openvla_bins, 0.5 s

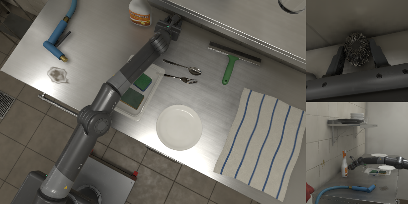R 102 -387 1106, 36 -67 65, 91 40 -10, 52. Camera 1014, 0 -23 -97

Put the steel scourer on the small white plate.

124 138 72 124 127 145 102
